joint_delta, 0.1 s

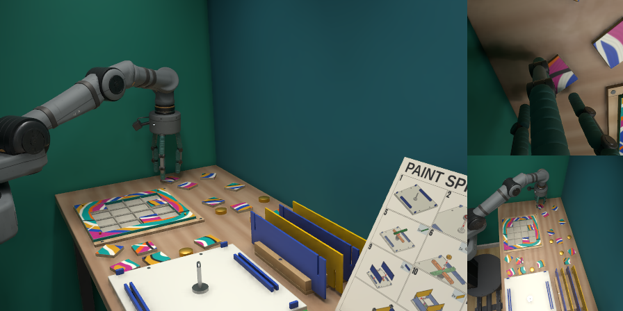R joints -29 1 64 40 -21 90 -28, 632 338 33, -5 8 -100, 47 -88 -9, 68. Torso joints 682. Base. Camera 138 -1195 522, 42 87 -27, 89 -45 -5

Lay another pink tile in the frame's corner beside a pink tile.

R499504499525518465512500 B500500500
